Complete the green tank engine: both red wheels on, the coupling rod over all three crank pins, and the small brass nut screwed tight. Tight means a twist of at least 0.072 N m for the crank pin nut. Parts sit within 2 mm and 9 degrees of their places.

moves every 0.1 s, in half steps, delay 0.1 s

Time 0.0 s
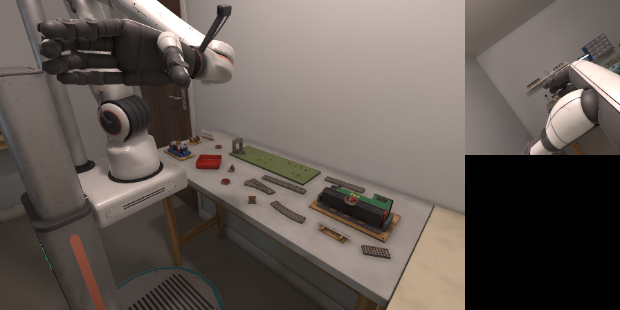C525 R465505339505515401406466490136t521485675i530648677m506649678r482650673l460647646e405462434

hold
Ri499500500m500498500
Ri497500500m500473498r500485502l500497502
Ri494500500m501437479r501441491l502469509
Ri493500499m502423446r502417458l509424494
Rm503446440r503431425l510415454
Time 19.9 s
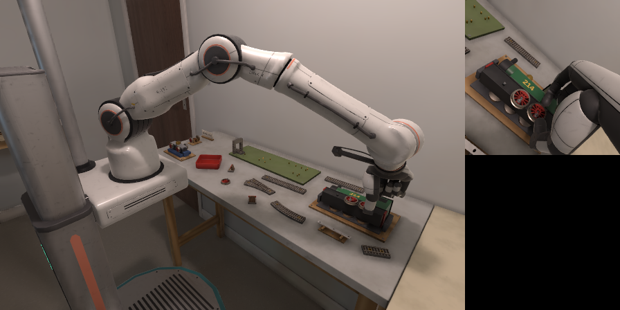C525 R602615405500600500559499581015t523540655i525589657m509564589r485561579l469559572e497509403

hold
Rt503512495i502489495
R496498503t502506498i501495498
R496496503t500499500i500500501l500500501
Ri500501500l500500501
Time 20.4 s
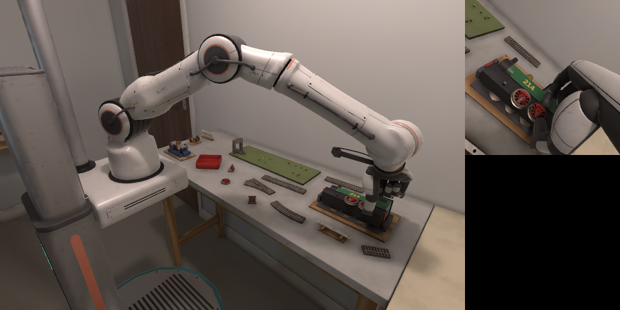C525 R602615405500600501559499581016t523540655i525589657m509564589r485561580l468559572e497509404

R496494503t500498500i500502500l501500500
R490476506t500497500i500503499l501500500
R480458512501500503500t499496500i499505500m500499502r500499501l501499501
R465452520502508510500t500496500i499506500m500499507r501497504l501498505
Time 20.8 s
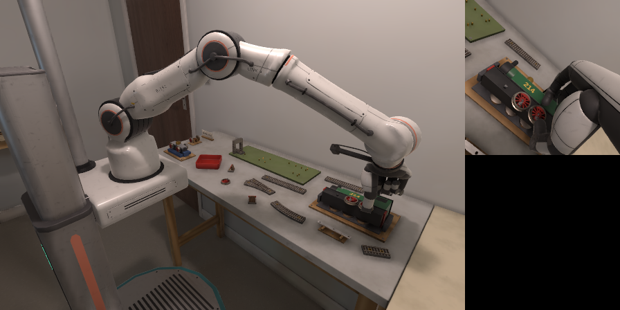C525 R599609407499600501559500580021t522536655i524594657m509563591r485561580l469559573e494505405

R455460526506518519500t501499500i499505500m500499508r501495506l500499505
R457470525506524523500m500500509r500498508l500499504
R465480520507526526500m500500508r500499505l502497505
R467486519507526526500m500499507r500499504l502497505
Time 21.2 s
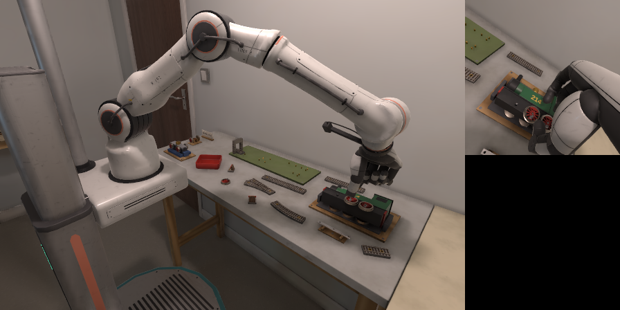C525 R590604412482598507573508568023t523535655i524598657m509563602r486557589l470556580e490497408

R468488517505526525500r500500503l501499505
R470488518504526522500r500500503l500500503
R470490518504528522500m500500501r500500503
R469492516503528524500r500500502l500500501
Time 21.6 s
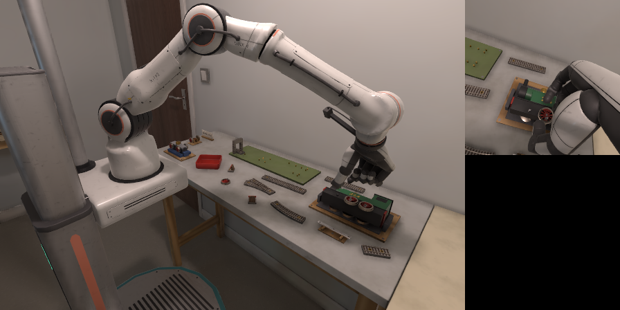C525 R583602416469594515582518554023t523536655i524598657m509562605r486557592l470555584e488493409

R472492515501528523500
R472494515501528523500
R472494515501528523500r500500501
R472494515500528522500
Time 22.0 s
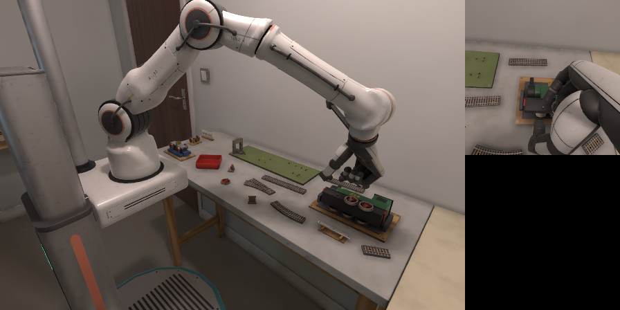C525 R576600420456586526588535533023t523536655i524598657m509562605r486557594l470555584e486491411

R472496515500526521500
R472496515500528521500
R472496515498528521500
R472496515498528521500
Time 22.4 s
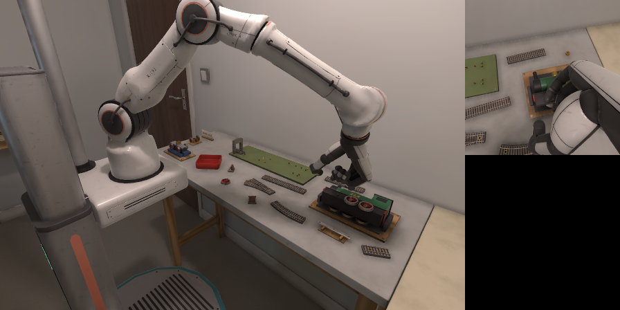C525 R571600423450579534587547516023t523536655i524598657m509562605r486557594l470555584e484488413

R470498514498528521500
R470498514496530520500
R470498514496528520500
R470498514496528520500
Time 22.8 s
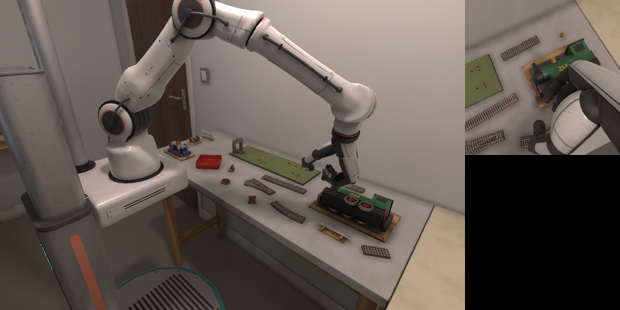C525 R563599427447571546578563493023t523536655i524598657m509562605r486557594l470555584e481485415

R470498514494530520500
R469498516492528519500
R469496516492528519500
R470498514492530519500
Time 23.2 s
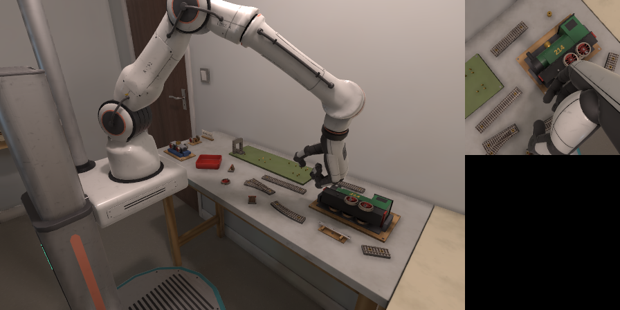C525 R557599431449566555564572473023t523536655i524598657m509562605r486557594l470555584e478482417

R468500515491530518500
R467498516491528518500
R467498516491528518500
R467498516489530517500
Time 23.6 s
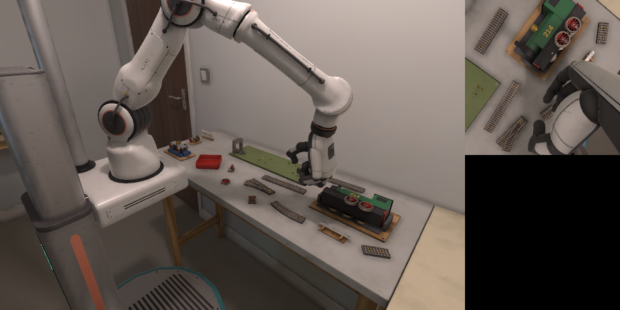C525 R552599434453564561548576457023t523536655i524598657m509562605r486557594l470555584e474479420

R466498518487530516500
R466498518485528515500
R464498517485528515500
R462498521485528515500
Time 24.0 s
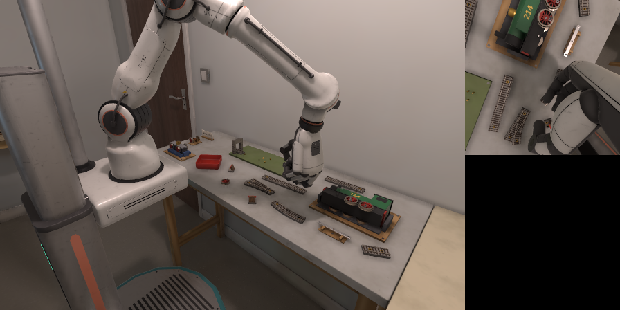C525 R544599438462566565524575438023t523536655i524598657m509562605r486557594l470555584e470475423

R462498521485528512500
R462500521483528511500
R462498521481528510500
R460498524479528509500
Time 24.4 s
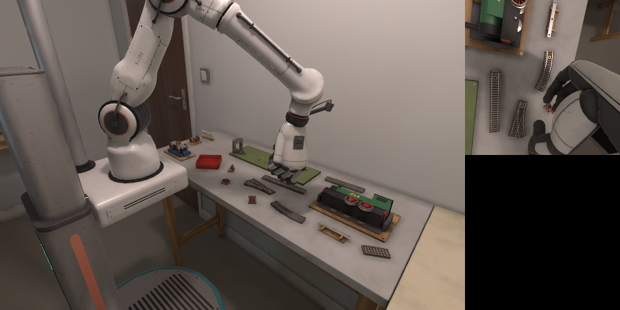C525 R537599442470571563506568427023t523536655i524598657m509562605r486557594l470555584e464471427

R459500526480528508500
R457500525478528507500
R457502527477526506500
R456502529476524503500
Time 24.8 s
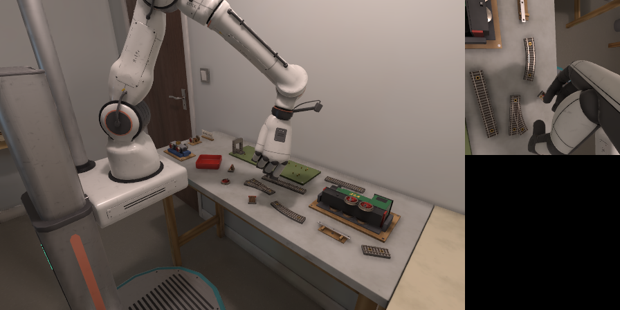C525 R528600447480580556486554417023t523536655i524598657m509562605r486557594l470555584e458468432

R453502529475524500500
R451504529474524498500
R449506532474524498500
R447508536473520495500
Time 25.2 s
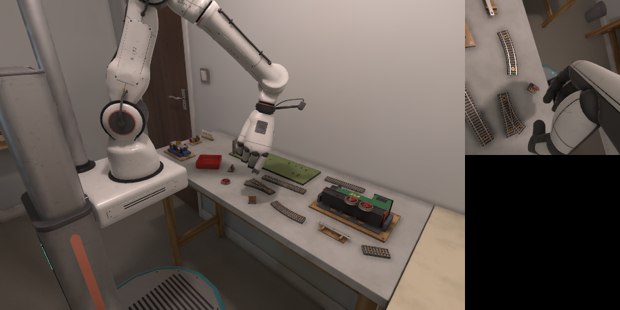C525 R517602454492592539469535412023t523536655i524598657m509562605r486557594l470555584e451466436

R444510538471518491500
R438514540470516489500
R435518543470512489500
R428528546472502490500
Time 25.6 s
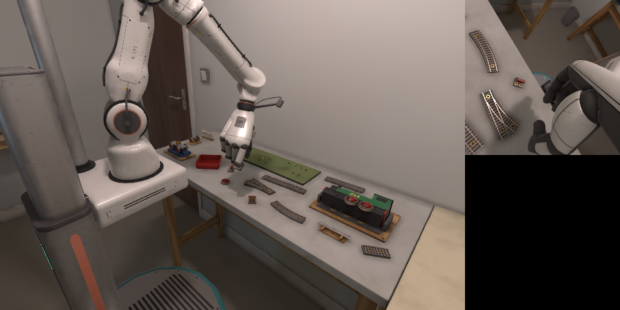C525 R504606462504599516463516409023t523536655i524598657m509562605r486557594l470555584e446465443

R425538549472494492500
R435548543478488500500
R451554533486486509500
R472550519492490511500
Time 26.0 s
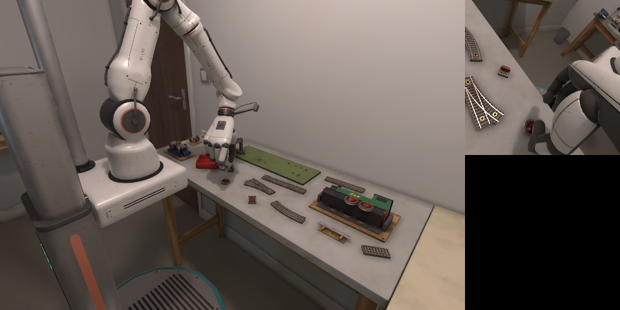C525 R491616469503600500471501404023t523536655i524598657m509562605r486557594l470555584e449469456

R488538510494494511500
R496520503
R499506497
hold
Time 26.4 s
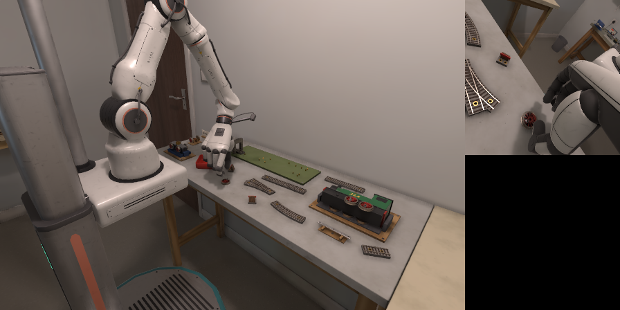C525 R490620470499600498473498404023t523536655i524598657m509562605r486557594l470555584e453473461

hold
R500514500
R497530501
R497540501
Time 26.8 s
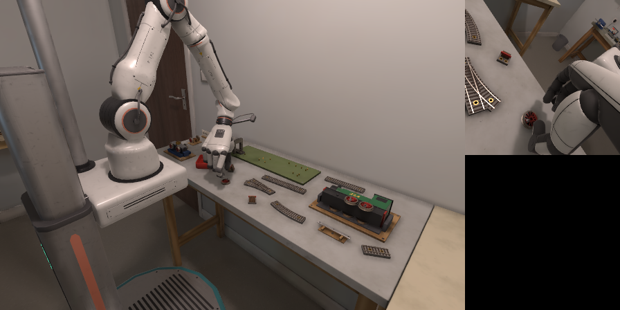C525 R490624470499600498472498404023t523536655i524598657m509562605r486557594l470555584e455474463

R497540501502500501500
R498534499
R498524499
R498512499
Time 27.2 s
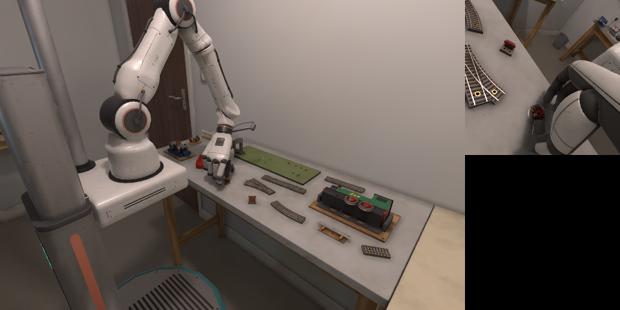C525 R490632470499600499472498404023t523536655i524598657m509562605r486557594l470555584e459478467

hold
R499498497
hold
Rt501503499i501497499
Rt501505500i501494500
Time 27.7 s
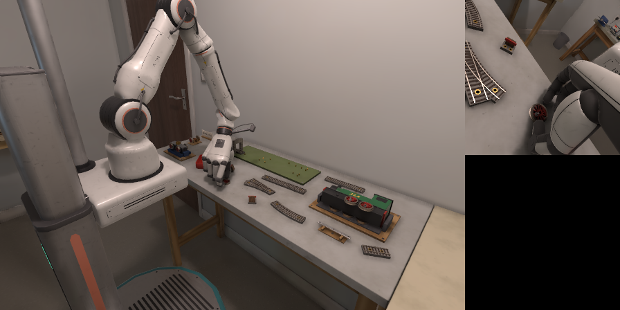C525 R490632470499600499472499404022t524536655i524597657m509562605r486557594l470555584e459479467

Rt501505500
Ri500495500
Rt499497500i500495500
Rt499498499i500498499
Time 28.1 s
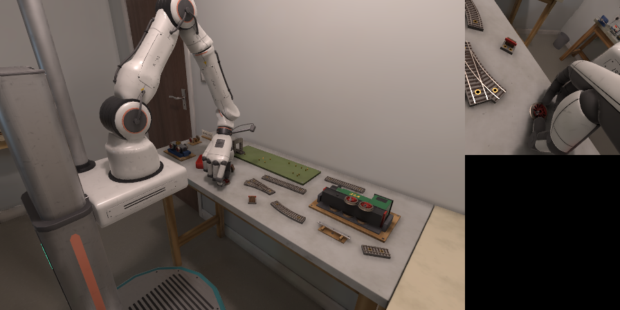C525 R490632470499600499472499404015t524540655i524592657m509562605r486557594l470555584e459478467

Rt500502498i501497498m500500498r500501497l501501498
Rt501505498i501496498m500500496r500500496l501501497
Rt501505499i501495499m500500495r500500496l501501496
Rt501505499m500500495r500500496l500500497
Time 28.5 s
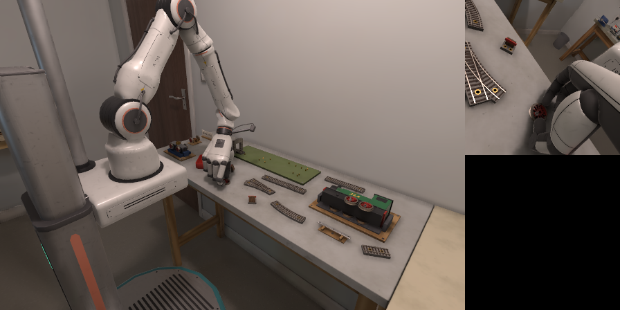C525 R490632470499600499472499404016t524539654i525590656m509562601r486557590l470556581e459478467

Rt501506498i501494498m500500496l500501497
Rt501507498m500500496r500501497l500501497
Rt500508497i501493497m500501497r500501497
R501498498
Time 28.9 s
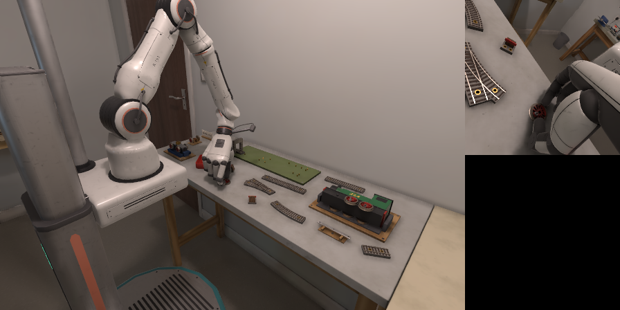C525 R490632470499600499472499404016t524539655i525590656m509562596r486558586l470557578e459478467

R501496498t500509497i501491497m500501498r499501497l500501498
hold
R498496499t501511497i502490496m500500497r499501497l500501498
R498494499
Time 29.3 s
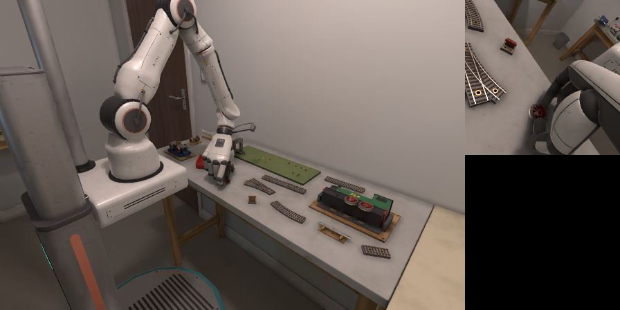C525 R490631470499600499472499404016t524539655i525590657m509563594r486558584l469558576e459478467

R498492499t501512496i502489495m500500497r500502498l501500498
R499486497501500498500
R503472495505502496500t501513495i502488494m500501498r500502498l500501498
R510456489511504492500
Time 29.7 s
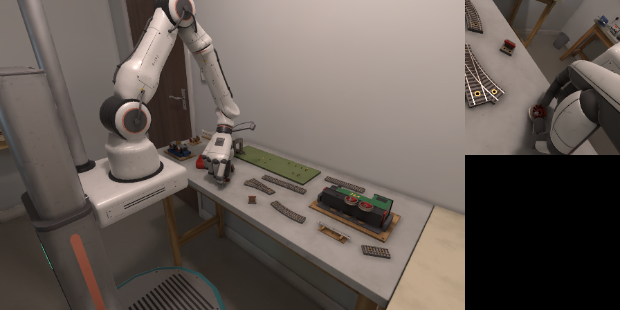C525 R490628470500600500472501404016t524539655i525590657m509563591r486560581l469559574e456476464

R527436478518504496500
R544424467524504501500
R554434463527498509500
R553456467527488517500
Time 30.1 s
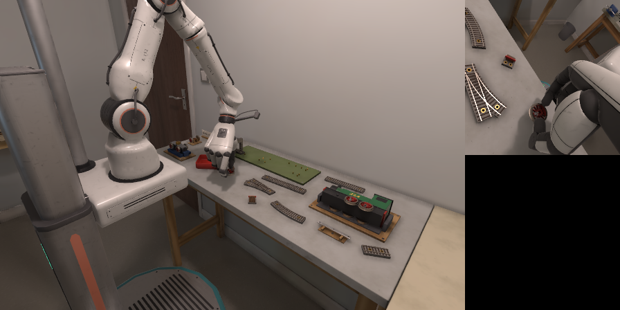C525 R498614465499598518470517406016t524539655i525590657m509564590r486561580l469560573e448467447

R551468472526484518500
R546476472525482517500
R543480473524478515500
R543484475525476513500
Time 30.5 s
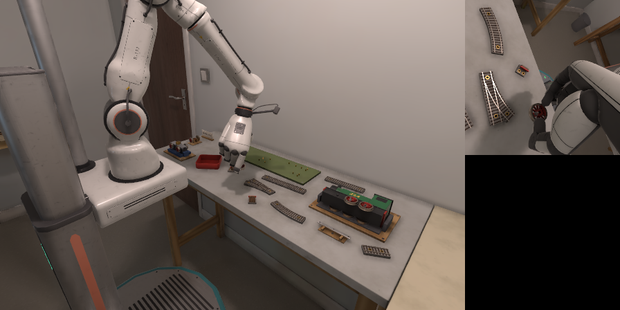C525 R507608461484592535478531407016t524539655i525590657m509564590r486561580l469560573e451466440

R539486478524476510500
R535490480523476508500
R535490480524474506500
R535490480525472504500
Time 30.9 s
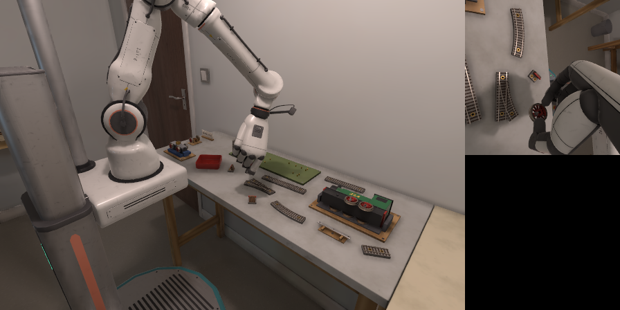C525 R515605457469582547492547412016t524539655i525590657m509564590r486561580l469560573e457468436

R533492481523472503500
R532492483522472500500
R529494484522472500500
R528494485523472499500
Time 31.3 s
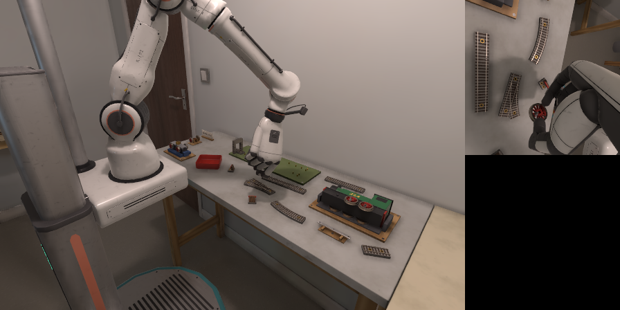C525 R522603453454571554511564424016t524539655i525590657m509564590r486561580l469560573e463471433

R530494486524472497500
R530494486522470496500
R527496487521470495500
R524496488519472494500
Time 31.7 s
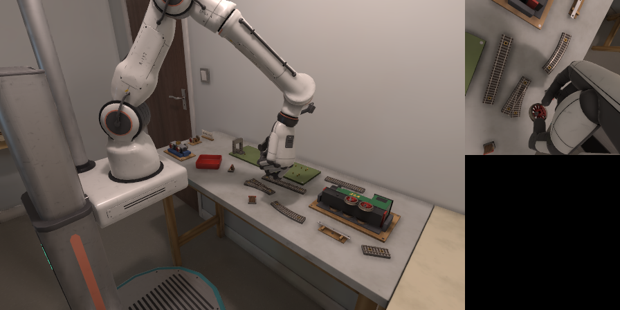C525 R528601451444563554526575439016t524539655i525590657m509564590r486561580l469560573e469474430

R524494488520472492500
R524494488521470491500
R526496489519470490500
R525496491519470490500
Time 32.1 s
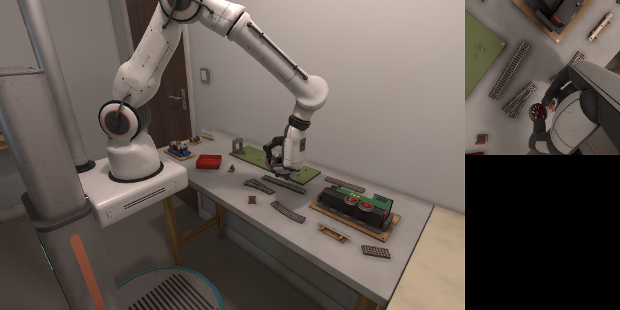C525 R534600447434558548544582462016t524539655i525590657m509564590r486561580l469560573e474477427

R523496490517470489500
R522496489517472489500
R521494491517472489500
R523494491516470486500
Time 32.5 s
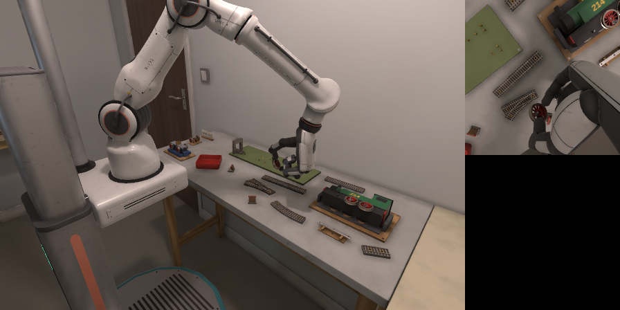C525 R539600445428557540556581485016t524539655i525590657m509564590r486561580l469560573e478481425

R523494491516470486500
R520496492516470486500
R521496491515470485500
R521494491515472485500
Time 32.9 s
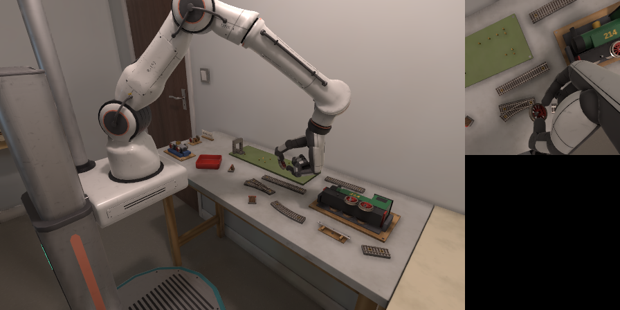C525 R545599442426561529565575509016t524539655i525590657m509564590r486561580l469560573e481483423

R521494491516472483500
R518494491514472482500
R517496493514470482500
R518496491514470482500
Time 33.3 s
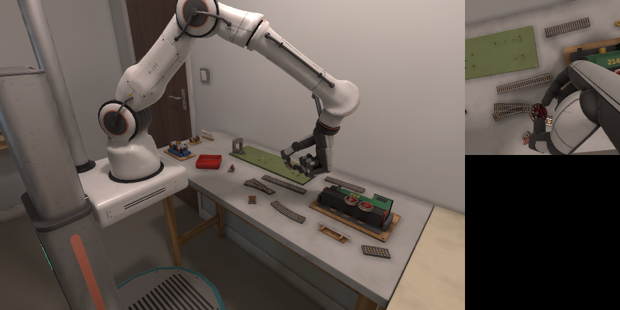C525 R550599440429567519569564533016t524539655i525590657m509564590r486561580l469560573e483486421

R518496491511470483500
R518494491512472481500
R518496491512472481500
R519496490512470481500
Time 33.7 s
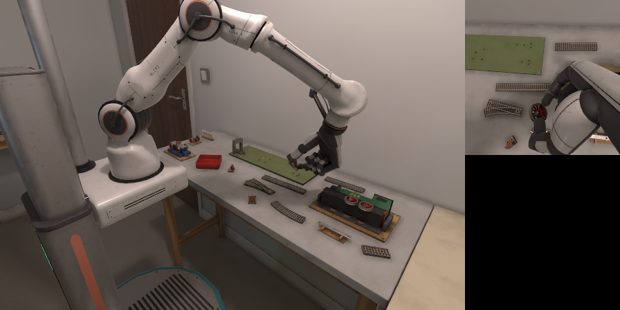C525 R555599437435576510567551554016t524539655i525590657m509564590r486561580l469560573e485487420

R519496490510470481500
R518496491511472479500
R516496490511472479500
R517496489510472481500
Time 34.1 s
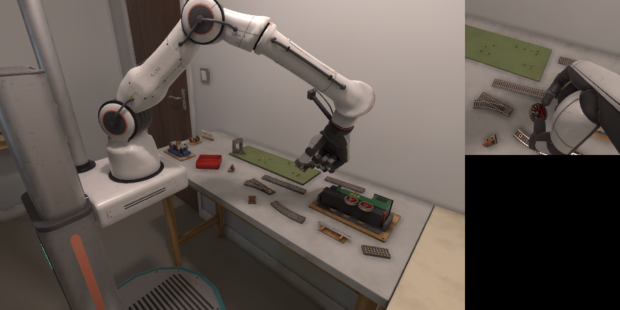C525 R559599435445583504561537570016t524539655i525590657m509564590r486561580l469560573e486489419

R518496487511472479500
R518498487509472478500
R518498487509472478500
R520498488509474478500
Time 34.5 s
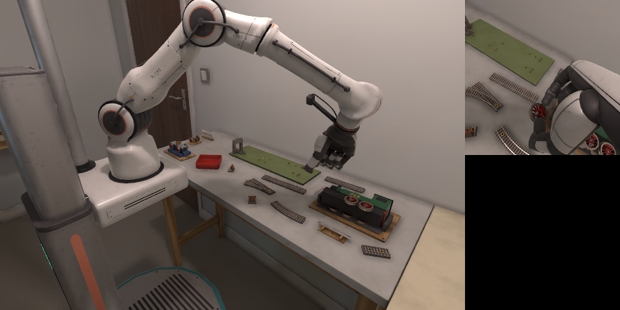C525 R565599432461592499546520586016t524539655i525590657m509564590r486561580l469560573e487491417

R521500486508474477500
R520502488508474477500
R521502486509474475500
R524502483507474474500
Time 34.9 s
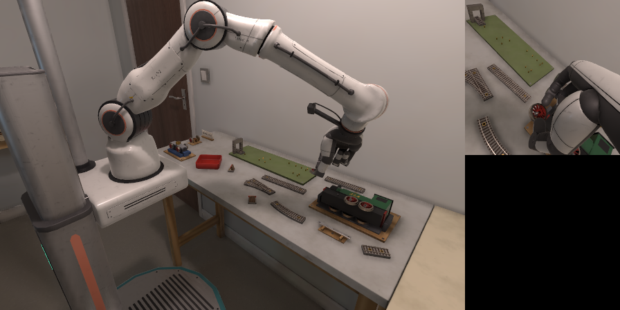C525 R572600429478598499530507595016t524539655i525590657m509564590r486561580l469560573e488492415

R528504481507474474500
R531510480506476476500
R538516475504482480500
R543524475502488483500
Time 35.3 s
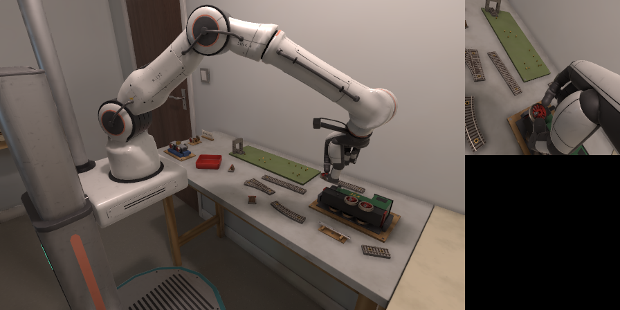C525 R581603424496600501513499599016t524539655i525590657m509564590r486561580l469560573e491497411

R535528480
R522528489500500496500
R506516497
hold
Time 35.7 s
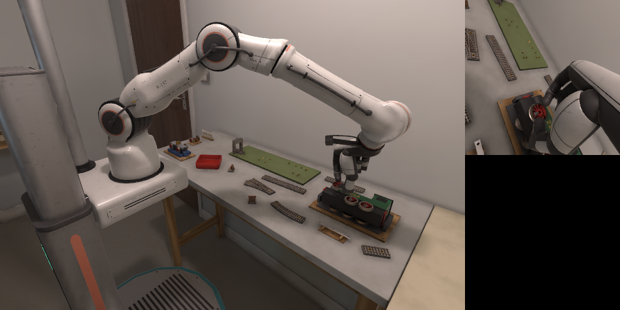C525 R587609421501600502511498599016t524539655i525590657m509564590r486561580l469560573e495504409

R497498501
hold
hold
R497502501
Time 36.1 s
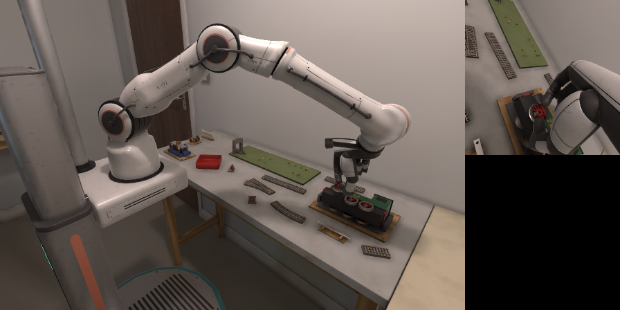C525 R587609421501600502511498599016t524539655i525590657m509564590r486561580l469560573e495504409

R497506501499498502500
R497508501
R497508501501498503500
R497508501501498503500
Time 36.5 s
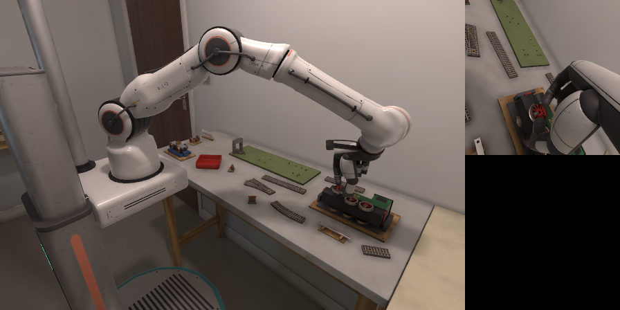C525 R586611421499600502510498599016t524539655i525590657m509564590r486561580l469560573e497506409

R497508501t500512495m500500499r500501499
R497508501
R497510501
R497506501
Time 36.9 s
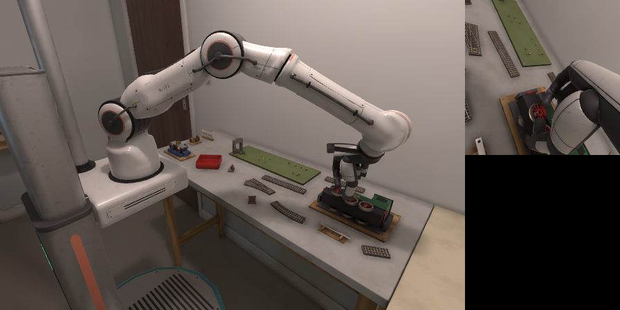C525 R586613421499600502510498600016t524539655i525590657m509564589r486562580l469560573e497507409

R497502501
R497500501500500500500
hold
R498500499
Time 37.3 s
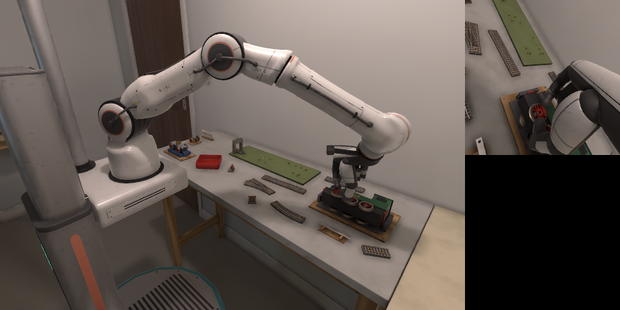C525 R586614421498600502510498600016t524539655i525590657m509564589r486562580l469560573e498508409

hold
hold
R497500501
hold
